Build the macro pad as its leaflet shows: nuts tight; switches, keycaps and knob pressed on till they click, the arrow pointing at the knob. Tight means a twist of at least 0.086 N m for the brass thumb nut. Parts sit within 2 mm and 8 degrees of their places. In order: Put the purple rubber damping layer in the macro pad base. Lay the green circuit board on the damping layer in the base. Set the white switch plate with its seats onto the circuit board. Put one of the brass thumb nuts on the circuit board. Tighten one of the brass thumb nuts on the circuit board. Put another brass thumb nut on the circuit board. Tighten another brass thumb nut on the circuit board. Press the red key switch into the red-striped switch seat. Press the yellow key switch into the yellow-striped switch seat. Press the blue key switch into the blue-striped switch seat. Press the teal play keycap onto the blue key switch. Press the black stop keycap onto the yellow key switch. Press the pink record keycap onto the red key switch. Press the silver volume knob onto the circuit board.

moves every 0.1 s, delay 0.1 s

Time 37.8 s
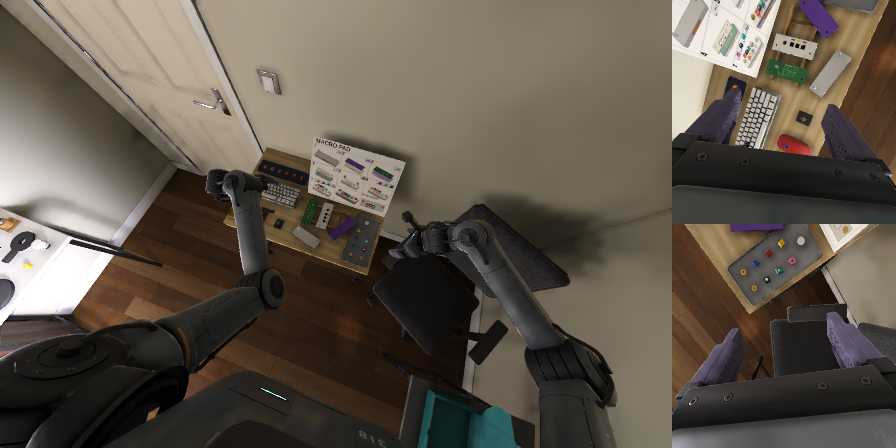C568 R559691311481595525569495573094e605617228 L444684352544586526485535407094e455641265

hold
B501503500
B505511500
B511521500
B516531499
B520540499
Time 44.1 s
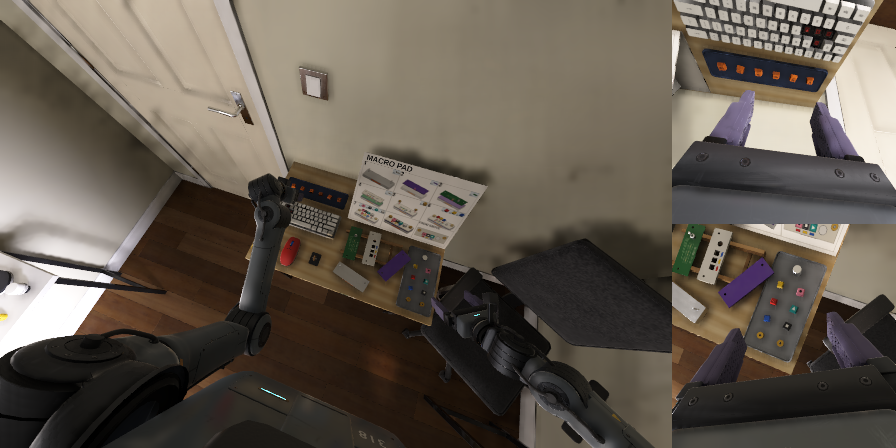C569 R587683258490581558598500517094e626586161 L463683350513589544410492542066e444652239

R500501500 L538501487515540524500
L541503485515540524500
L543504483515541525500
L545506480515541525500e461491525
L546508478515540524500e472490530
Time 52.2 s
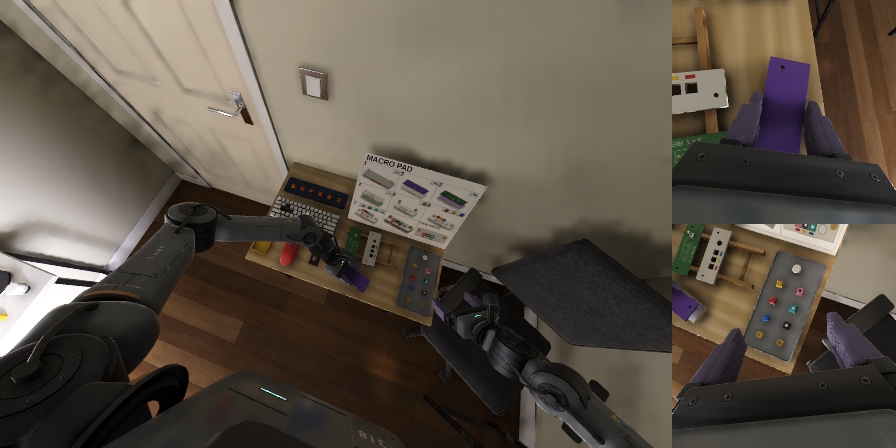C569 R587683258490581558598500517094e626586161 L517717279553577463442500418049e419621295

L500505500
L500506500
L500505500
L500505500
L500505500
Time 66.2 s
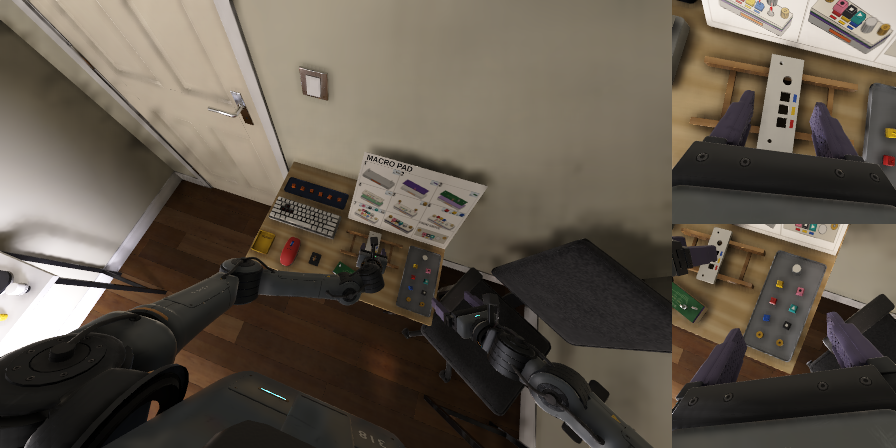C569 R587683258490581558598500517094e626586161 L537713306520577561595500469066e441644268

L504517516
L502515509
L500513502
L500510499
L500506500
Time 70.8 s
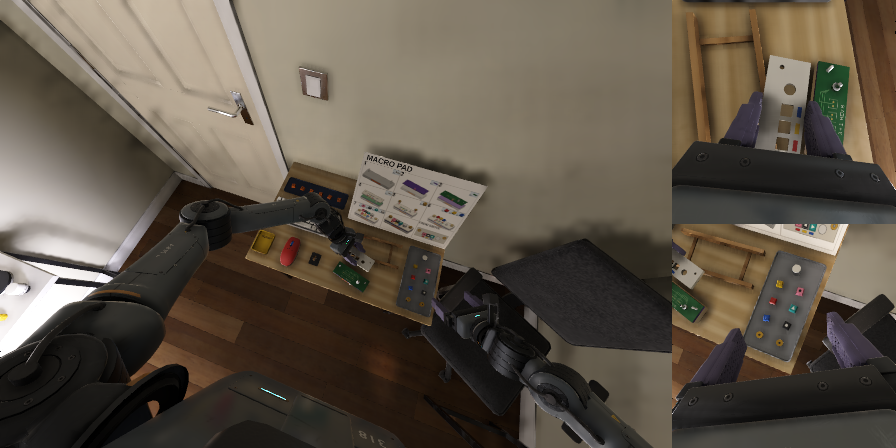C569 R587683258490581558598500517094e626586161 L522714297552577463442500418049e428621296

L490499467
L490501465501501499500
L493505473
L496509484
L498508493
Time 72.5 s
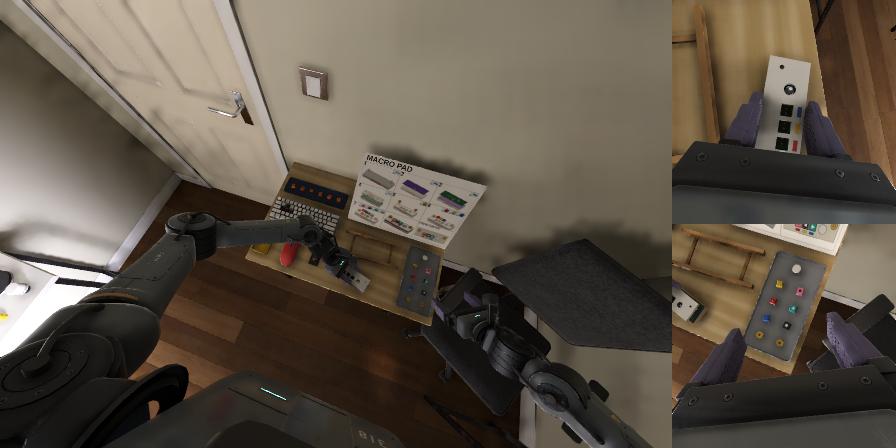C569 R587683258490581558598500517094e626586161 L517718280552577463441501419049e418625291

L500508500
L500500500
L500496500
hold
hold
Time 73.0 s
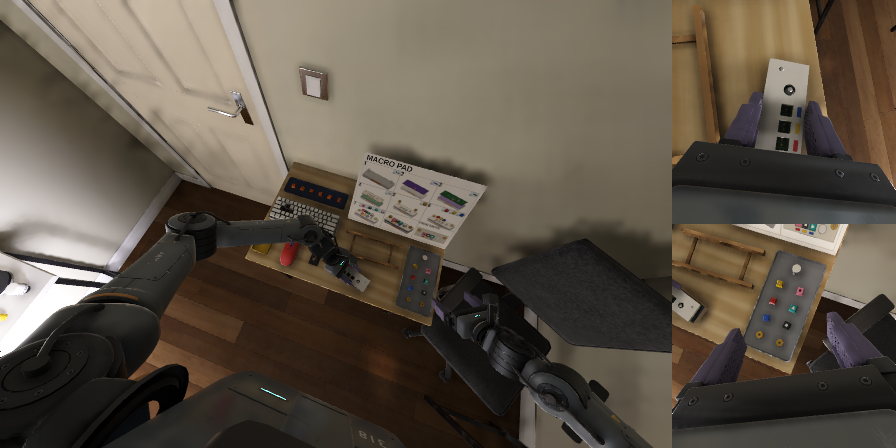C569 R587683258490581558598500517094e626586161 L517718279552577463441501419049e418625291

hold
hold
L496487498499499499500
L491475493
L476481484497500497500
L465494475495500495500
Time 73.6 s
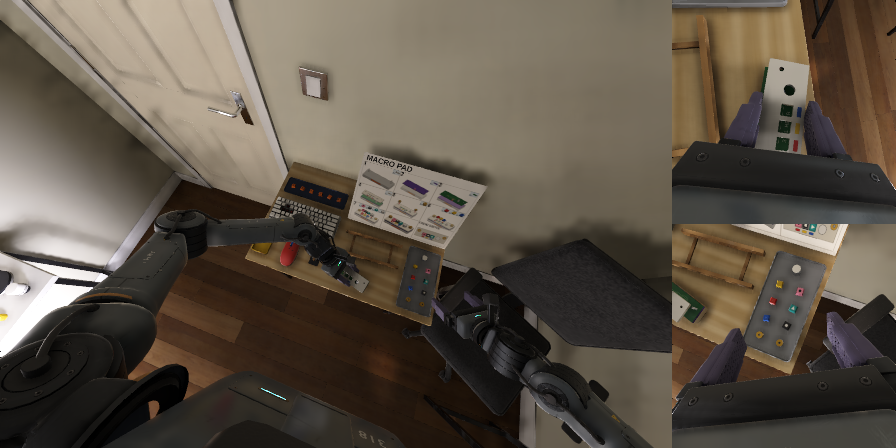C569 R587683258490581558598500517094e626586161 L514711277553576463442501419049e413624292

L468504476496499495500
L480509485498500497500
L492507494
L497504498
hold
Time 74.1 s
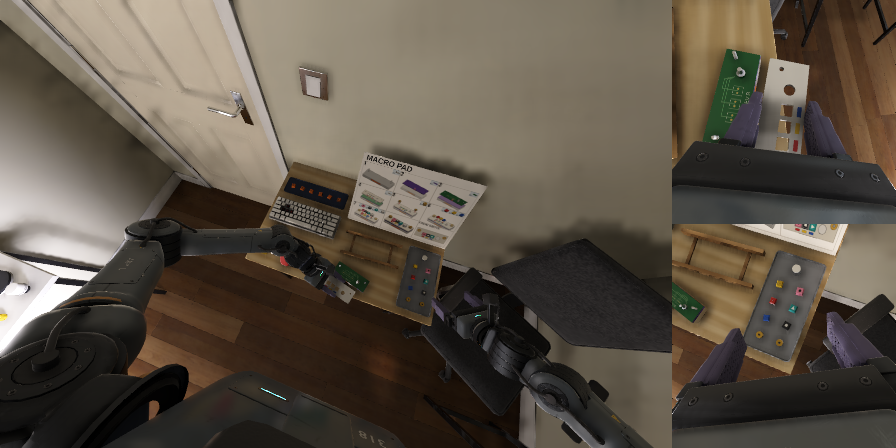C569 R587683258490581558598500517094e626586161 L502713269558571459442500418049e400623287

hold
hold
L510498507
L521497515
L529498521500500499500
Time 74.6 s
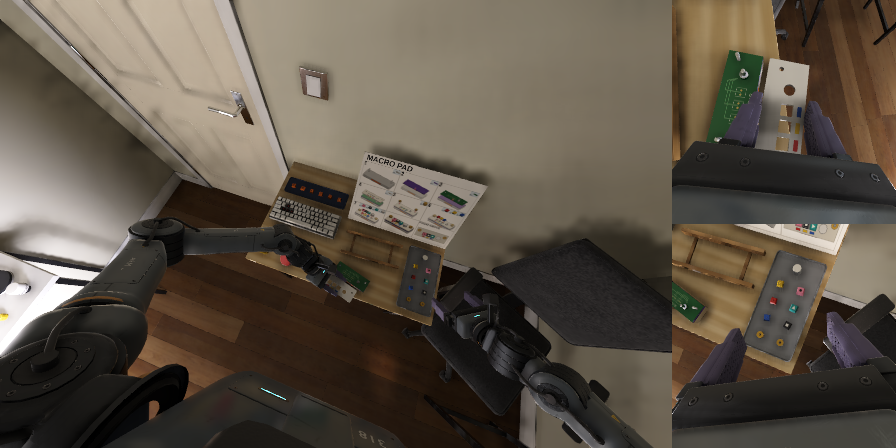C569 R587684258490581558598500517094e626586161 L505713271558571459442500418049e401623287

L530500521
L522505516
L513509510
L506509504
L502504501
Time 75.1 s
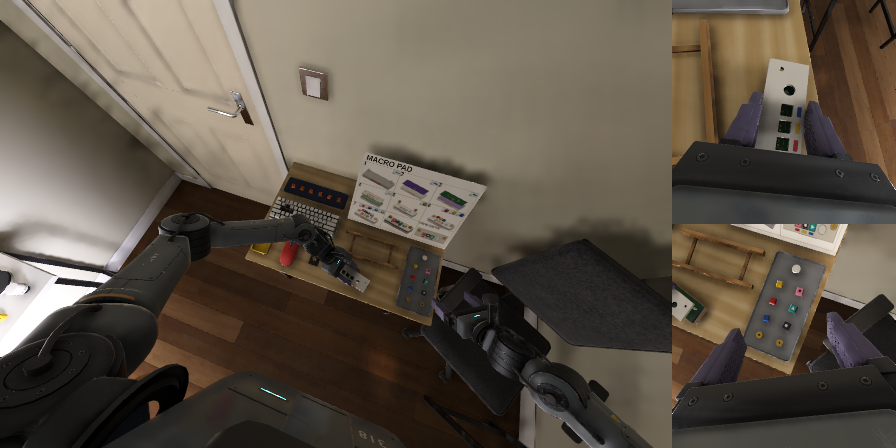C569 R587683258490581558598500517094e626586161 L517715279558570459442500418049e415625290

L500501500
hold
L500500500
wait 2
L500502500
L500504500
L500505500
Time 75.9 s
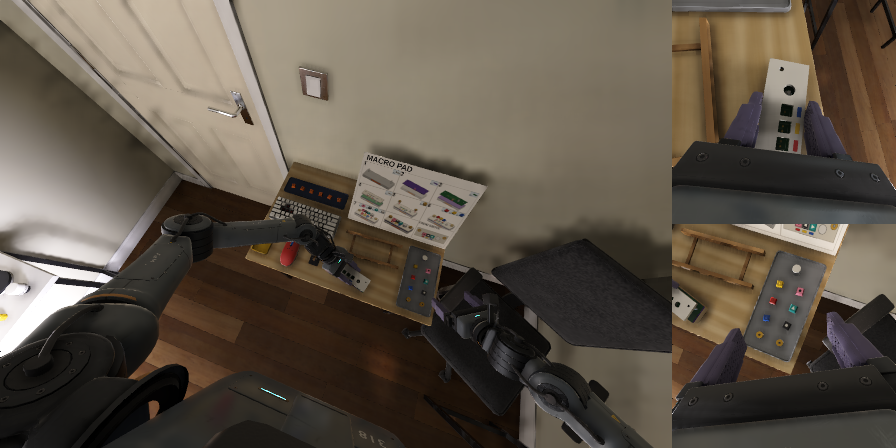C569 R587683258490581558598500517094e626586161 L517716279558571459442501418049e416626290

L500504500
L500504500
L500504500
L500504500
L500504500
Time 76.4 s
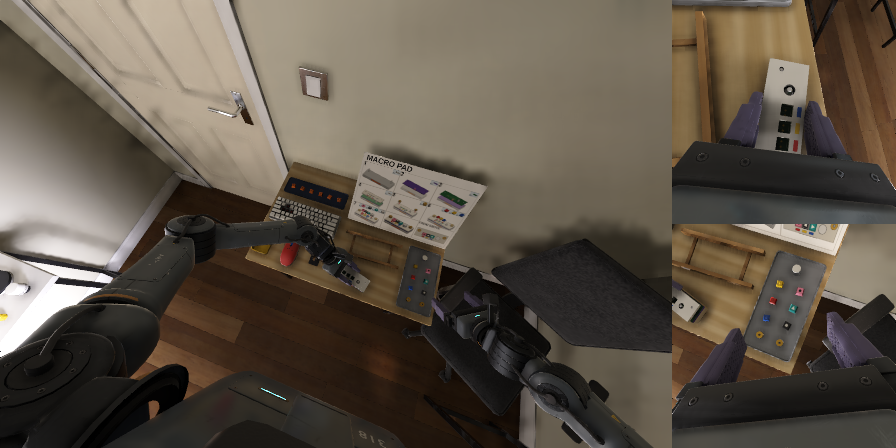C569 R587683258490581558598500517094e626586161 L517719279558571459442500418049e417627290

hold
L500501501
hold
hold
L500500500501500500511
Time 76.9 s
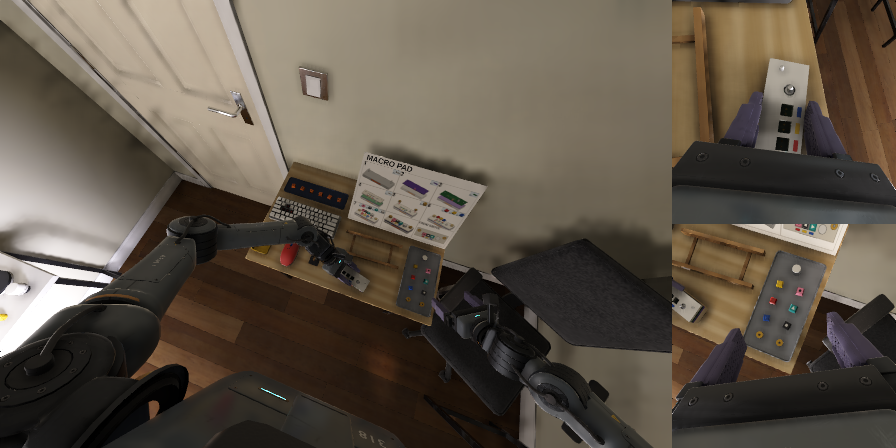C569 R587683258490581558598500517094e626586161 L517720279558570459442500418049e418627290

hold
hold
L500500500
R498502500499500500460 L500497500
R489512501494500499460 L500482500500498501500
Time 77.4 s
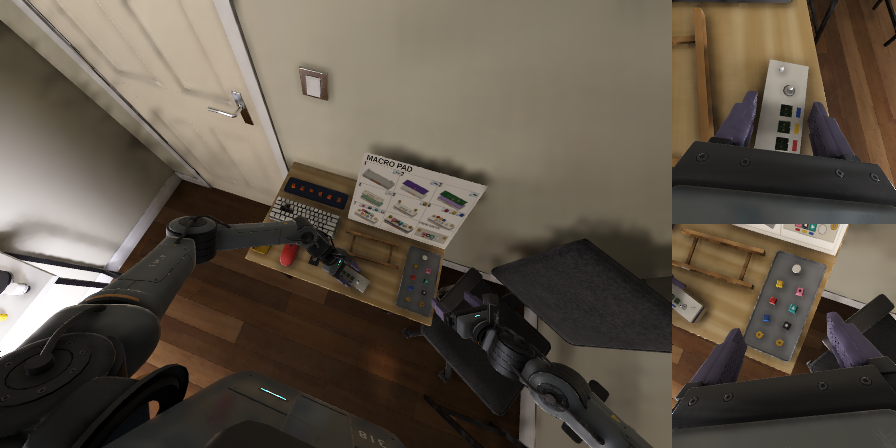C569 R587684258490581558598500517094e626586161 L517720279558571460442501418060e418627290

R479523502488500498460 L500466501500496501500
R473532503482500497460 L497456503500491501500
R472537502477501496460 L495453503500486501500e466484501
R473541501474501495468 L492450504501482502500
R476546502473500494500 L487445509501477502500
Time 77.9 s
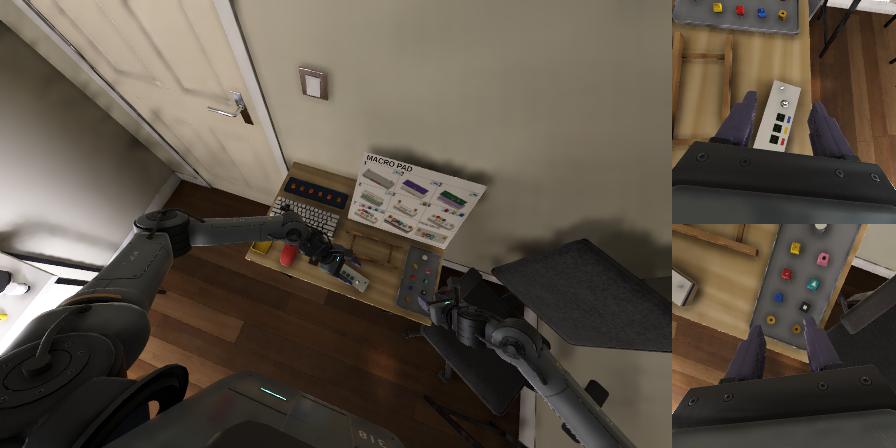C569 R575699259494595530599501517038e620610172 L516699280562572471457500410060e405621291

R482543502477500495500 L477449515500473503500
R490534500484500497500 L465459523500471503500
R498523498491500498500 L458473528500470503500
R500511499 L453488531499470503500
R500503500 L450497534499470503500
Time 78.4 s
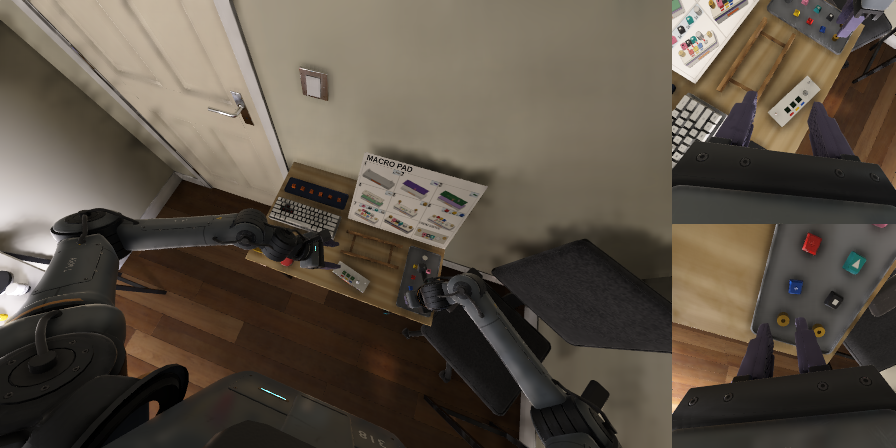C569 R568718259500600500599500517028e605629197 L499676292564577506510500400060e382608286

L449500535499471503500
L449502534499474503500
L450503534499477503500
L458506528499482502500
L470509520499488501500
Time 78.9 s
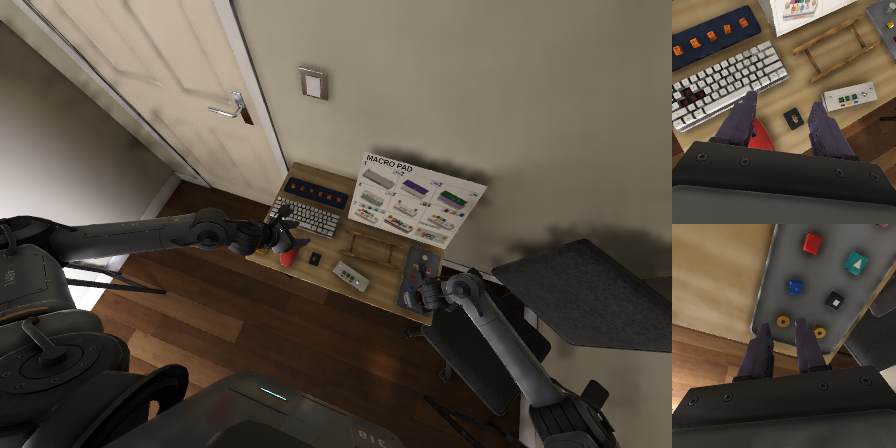C569 R568718259500600500599500517028e605630197 L471677312549580533556500417060e366596276

L483509512500493501500
L493505506
hold
L499501500500500500500
hold
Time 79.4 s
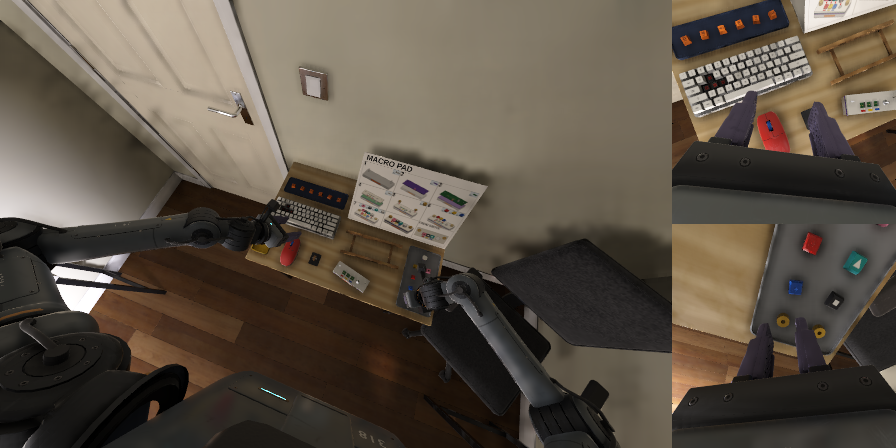C569 R568718259500600500599500517028e605630197 L464680316545581537563500423060e363593274

L500500499
hold
R500504500
R499511501
R499515501
R499514500
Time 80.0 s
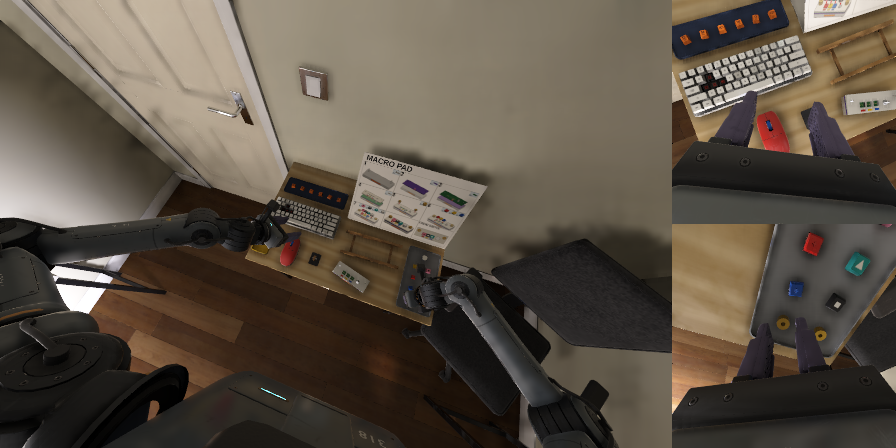C569 R568720259500600500599500517028e604630198 L464680316545581537563500423060e363593274

R500511500
R500507501
R500504501
R500501500
hold
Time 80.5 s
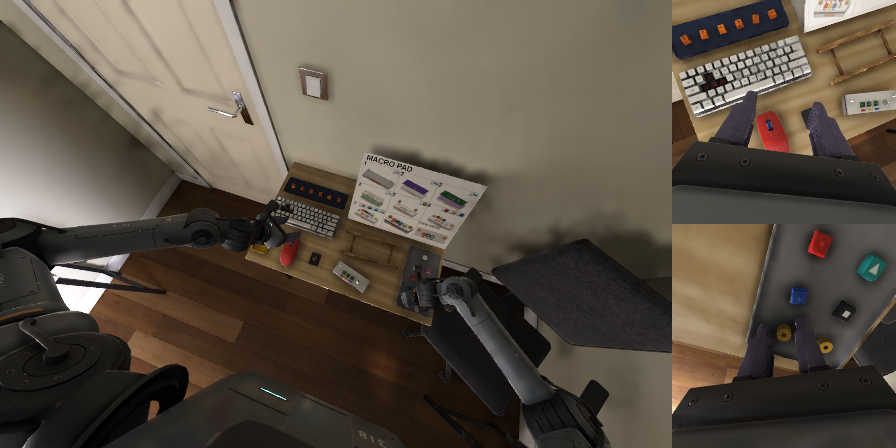C569 R568726260500600500599500517028e603631198 L464680316545581537563500423060e363593274

hold
R500500500500500500472
hold
hold
hold
hold
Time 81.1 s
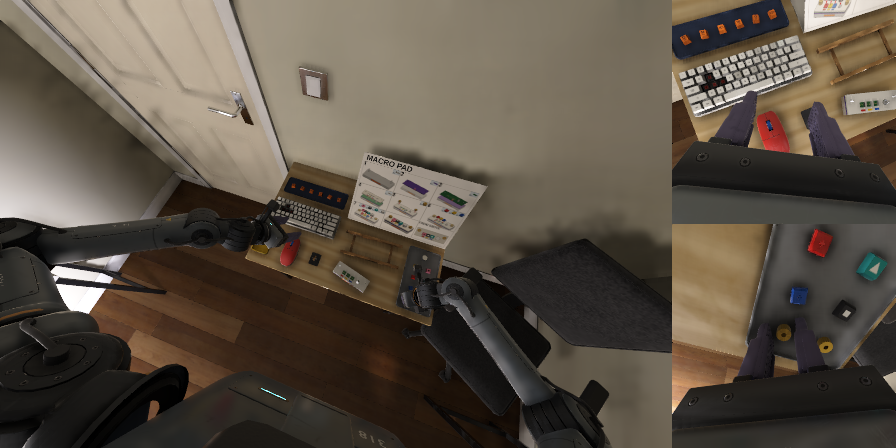C569 R568726259500600500599500517020e603631197 L464680316546581537563500423060e363593274

hold
hold
hold
R500485500
R497470502500499500500
R486465508e505490519
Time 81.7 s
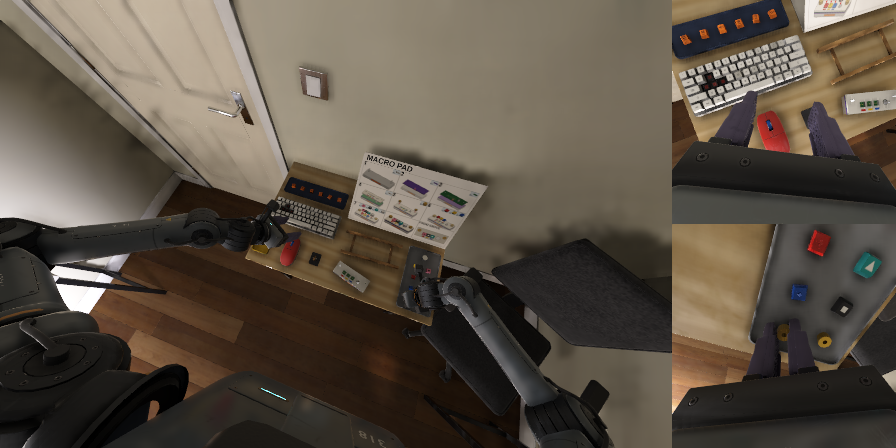C569 R568721259500600500599500517015e604631197 L464680316545581537563500423060e363593274

R472467514499498500500e502487536
R459477519499498500500e493489548
R452488522499498500500e484492553
R449495523500497500500e477491554
R450498524500496500500e473488553
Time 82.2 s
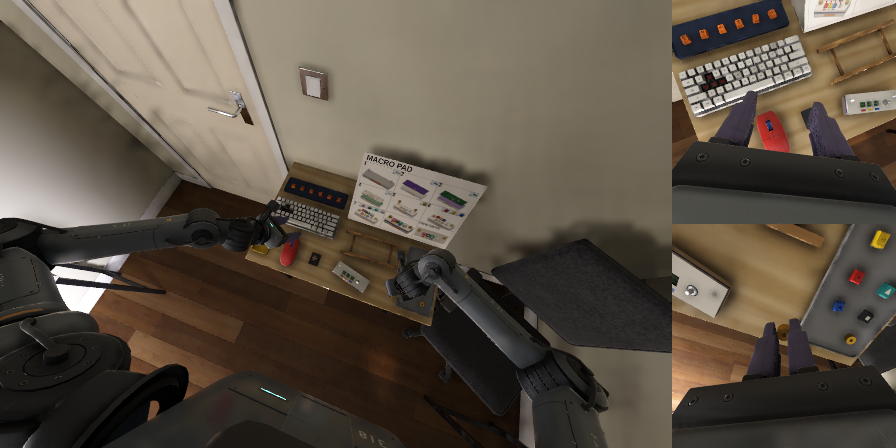C569 R551709268500600500598500520015e602625217 L464680316545581537563500423060e363593274

R450500524500497500500e468486552
R450500524500497500500e464484549
R450500523500497500500e459481546
R450500523500497500500e455481541
R452502523e453489530
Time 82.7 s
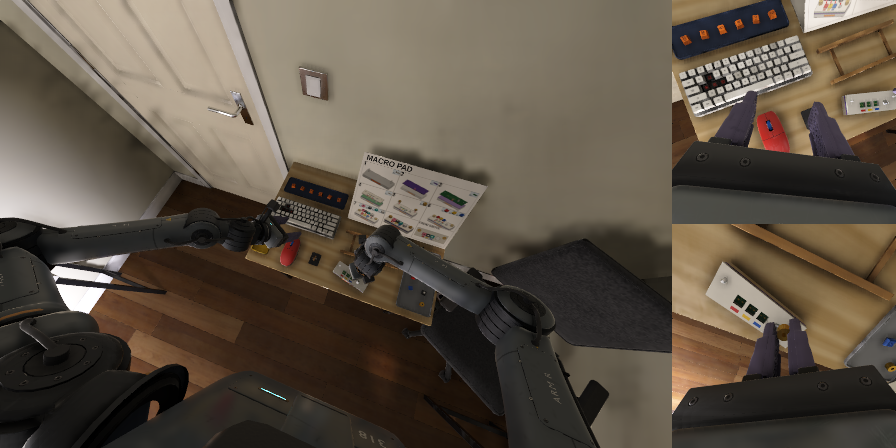C569 R521709283501600500596500527015e583617245 L464680316545581537563500423060e363593274

R457505520500498501500e455497518 L500500500
R471510513
R486514507
R495511502
R498505500
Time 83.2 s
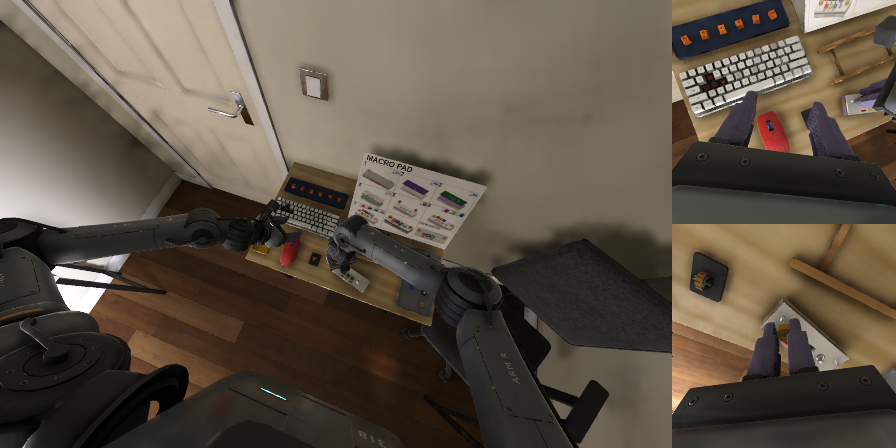C569 R505714291500600500596500529015e562615255 L464680316545581537563500423060e363593274

hold
R500500500
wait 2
R500505501
R500511501
R499510500
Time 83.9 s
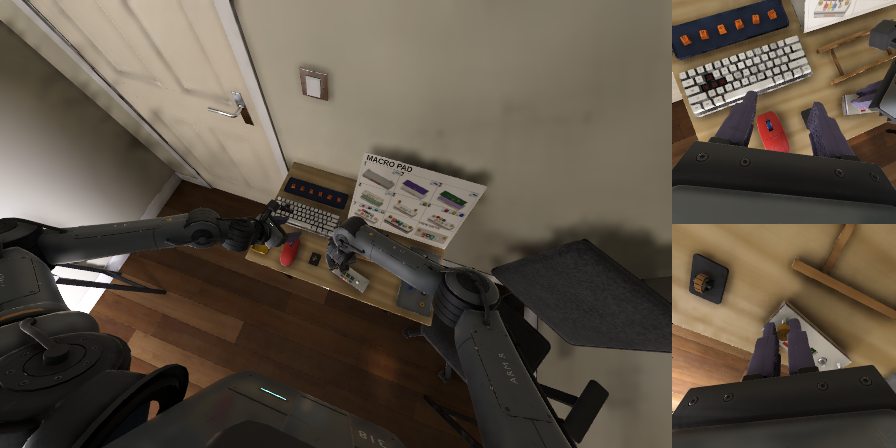C569 R504715291500600500596500529015e561616255 L464680316546581537563500423060e363593274

R500506500500496500500
R500503500500477500500
R501504501501457500500
R501504500500448500500
R500503499500447500500
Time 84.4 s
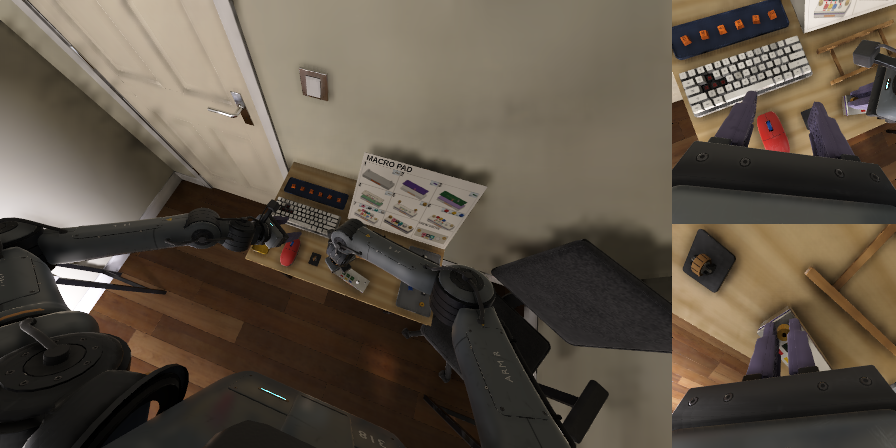C569 R504719291500600500580500560015e559615256 L464680316546581537563500423060e363593274

R501502500500448500500
R501503500500447499500
R501504501500446499500
R501504501500450500500
R502503501501469500500
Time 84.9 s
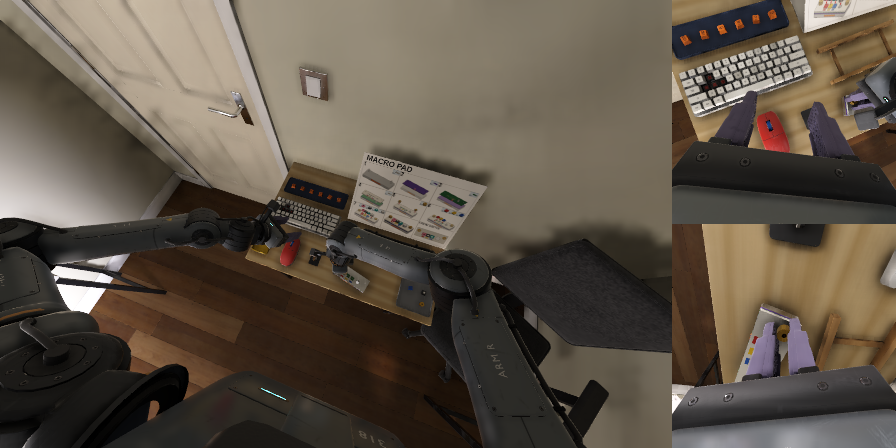C569 R504720291500600499492501600015e555606262 L464680316545581537563500423060e363593274

hold
hold
R501503501500524500500
R501503501500548500500
R501503501500557500500
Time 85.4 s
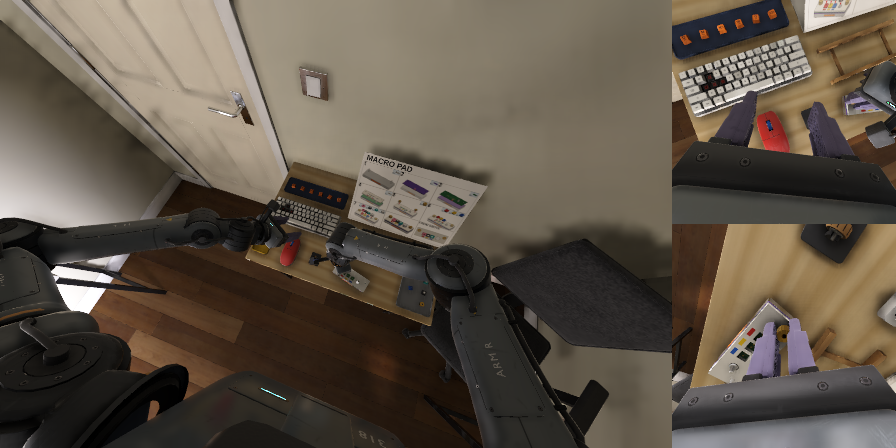C569 R504720291500600500478500598015e555605262 L464680316545581537563500423060e363593274

R501503501500558500500
R501503501500558500500
R501503501500558500500
R501503500500558500500
R501503500500558500500
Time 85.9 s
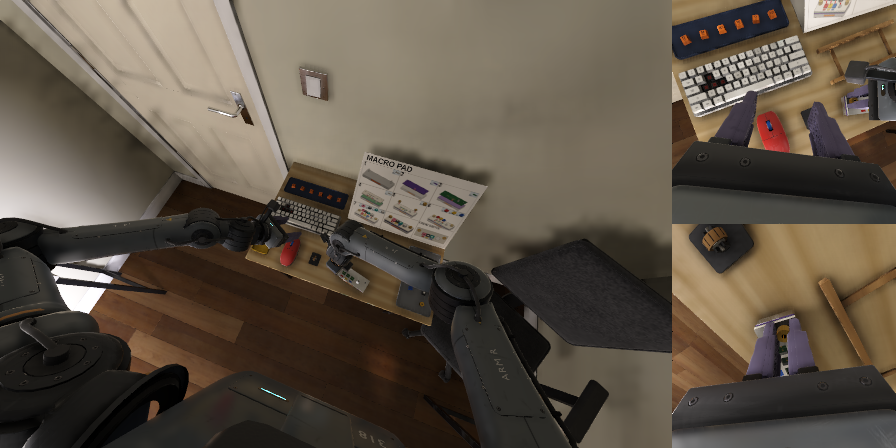C569 R504720291500600500576500565015e558614256 L464680316546581537563500423060e363593274

R501503500500558500500
R500503500500558500500
R500503500500558500500
R500503500500558500500
R500503500500559500500
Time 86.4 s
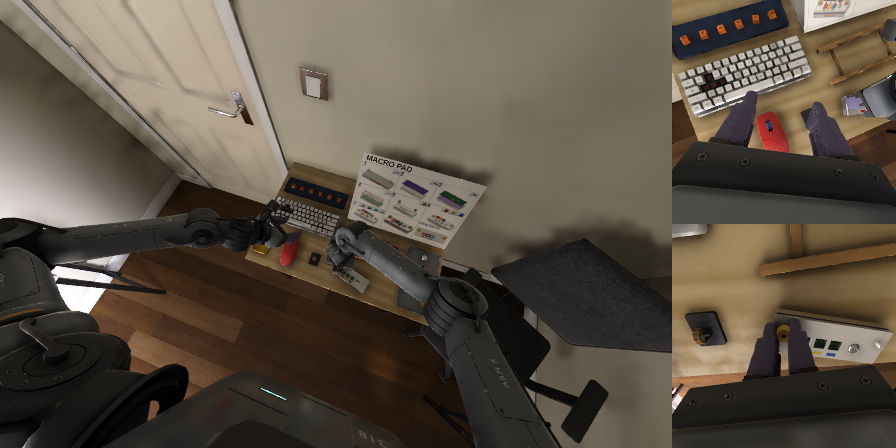C569 R504720291500600500597500474015e559623250 L464680316546581537563500423060e363593274

R500503500500558500500
R500503500500558500500
R499503500500558500500
R499503501500558500500
R499503501500558500500
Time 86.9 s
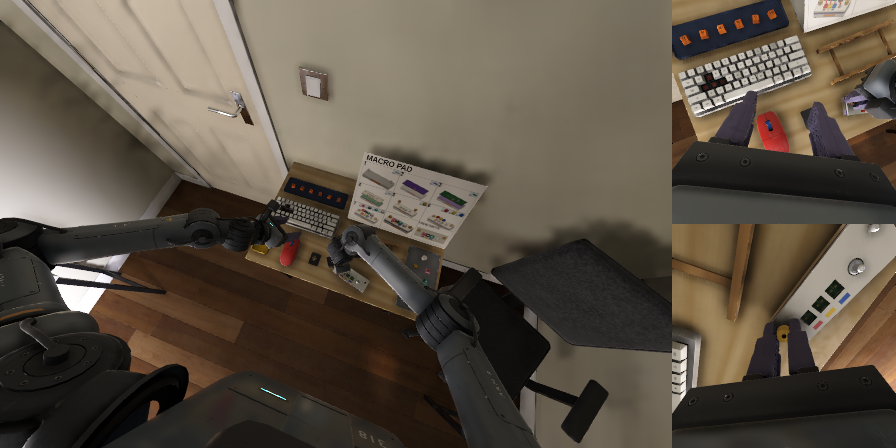C569 R504720291500600500511500401015e557632242 L464680316546581537563500423060e363593274

R499503501500558500500
R499503501501559500500
R499503501501559500500
R499503502501558501500
R499503502501558501500
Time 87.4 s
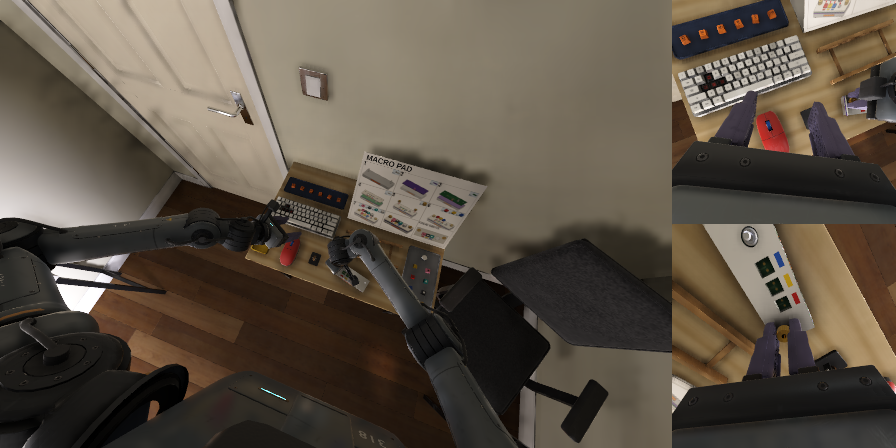C569 R504720291501600500417500445015e552640232 L464680316546581537563500423060e363593274

R500503502500558500500
R500503502500558500500
R500503502501558500500
R500503502501558500500
R501503502501559501500
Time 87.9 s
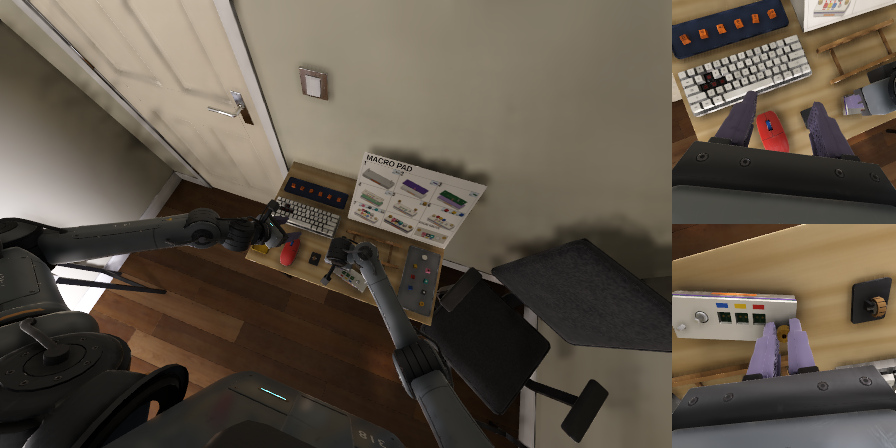C569 R504720291501600500412501547015e545647219 L464680316546581537563500423060e363593274

R501503501501559501500
R501503501500558501500
R501503501500558500500
R501503501500554500510
R501503501500534500507
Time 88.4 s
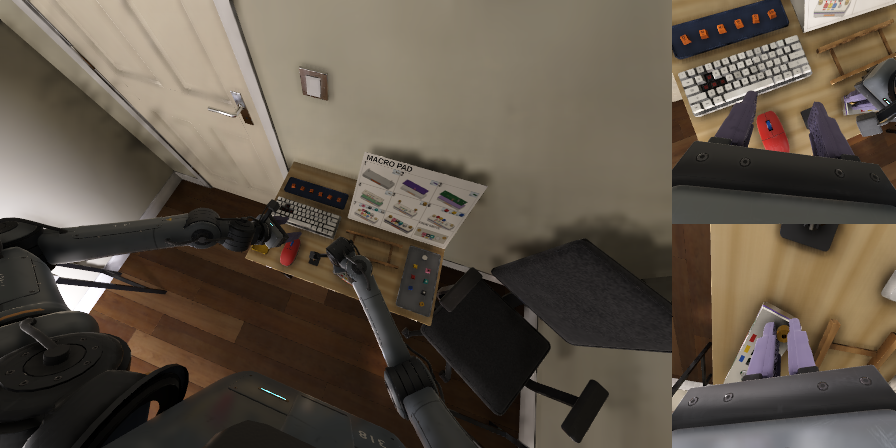C569 R504720291500600500501500600015e540650210 L464680316546581537563500423060e363593274

hold
R501503500501503500500
hold
hold
R501500500500497500500
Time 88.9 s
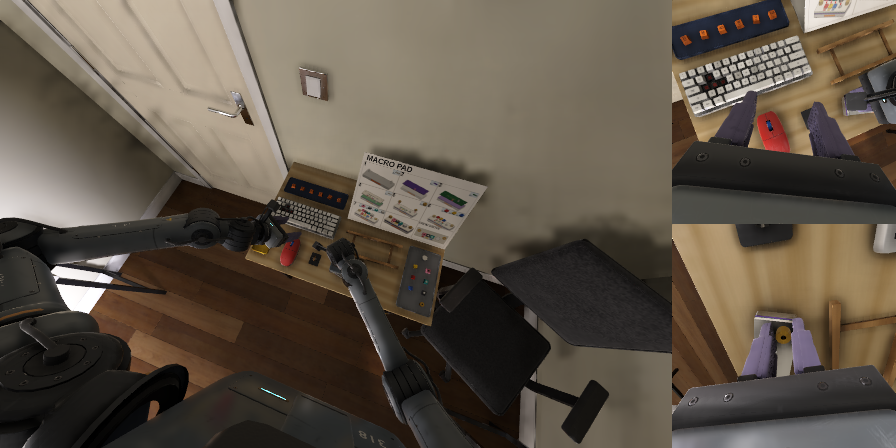C569 R504721291501600500531499595022e539650209 L464680316546581537563500423060e363593274

R501495500499476500500e504499505
R500490500499454500500e506499508
R501493501500446500500e505498509
R501498500500444500500e505497511
R500500500499444500500
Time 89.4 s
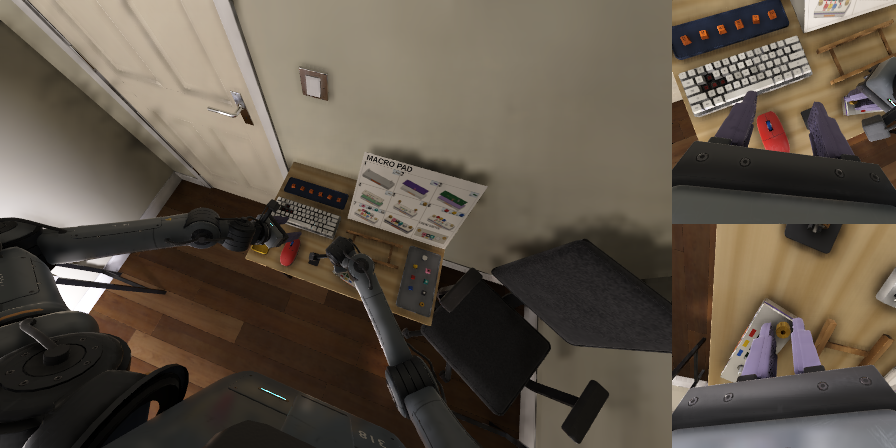C569 R504718291501600500474500597022e541649212 L464680316546581537563500423060e363593274

R501500501499444500500
R500500501499444501500
R500500499499444500500e510491521
R500500500500444500500
R500500501500445500500
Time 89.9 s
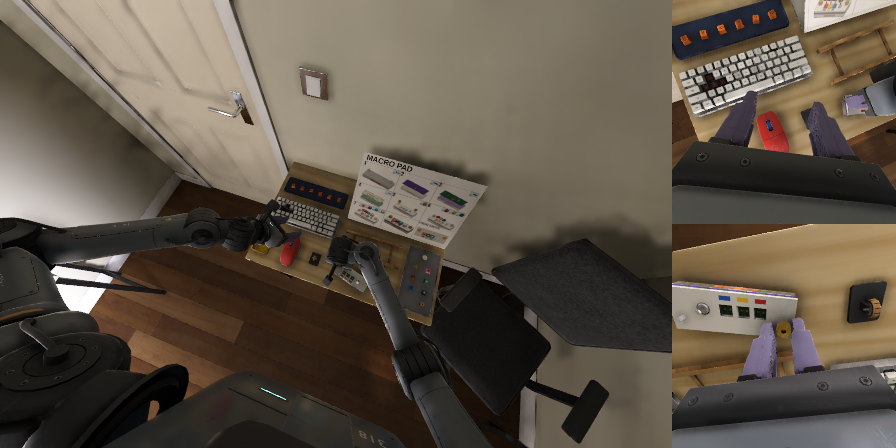C569 R504718291500600500402500521022e545646221 L464680316546581537563500423060e363593274

R500500500499444500500
R500500500499444500500
R500500500499445500500
R500500500499444500500
R500500500500444500500
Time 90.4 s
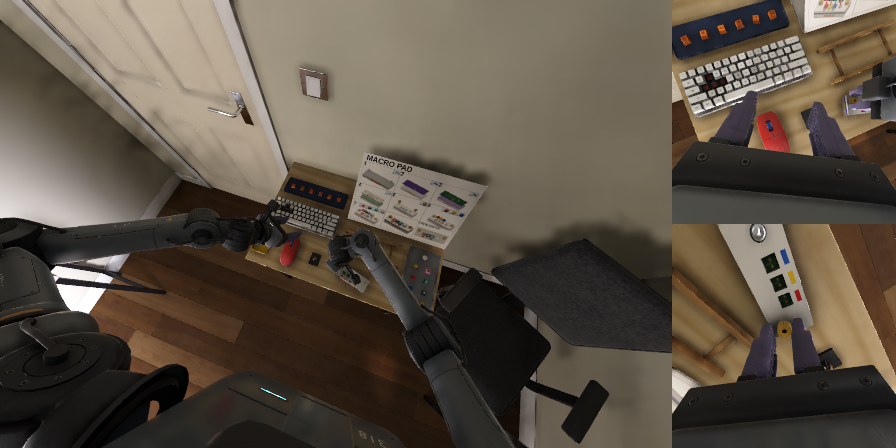C569 R504718291500600500435500424022e552639233 L464680316546581537563500423060e363593274

R500500500500444500500
R500500500499444500500
R500499500499444500500
R500499500500444500500
R500500500500444500500
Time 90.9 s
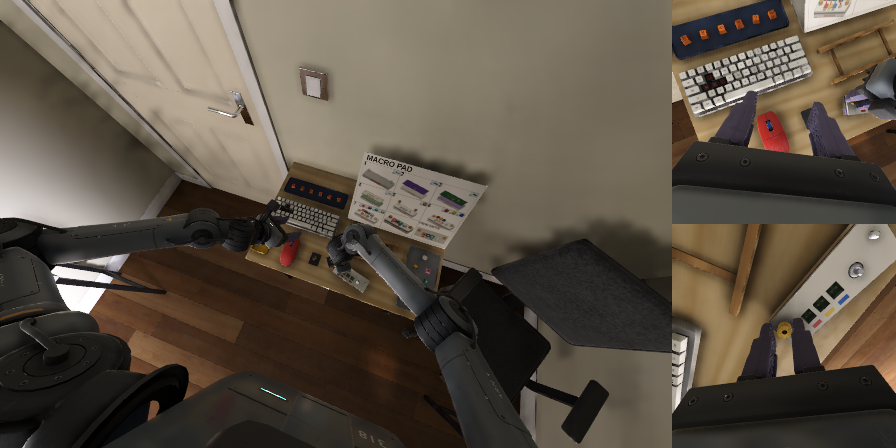C569 R504718291501600500538500407022e557631242 L464680316545581537563500423060e363593274

R500500500500444500500
R499500501500444501500
R500500500499444500500
R500500500500443500500
R499500500500443500500
